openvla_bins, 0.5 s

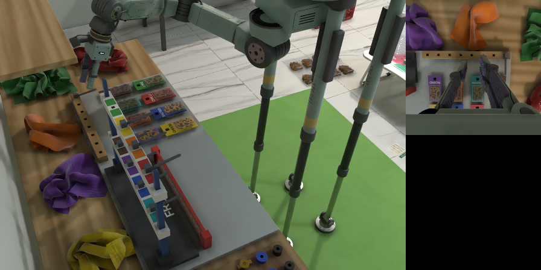R -363 -174 1364, -35 79 50, -45 -61 66, 26. Base. Camera 1742, 0 -73 -68

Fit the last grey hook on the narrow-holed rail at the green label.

75 121 203 128 128 129 56 128 128 128
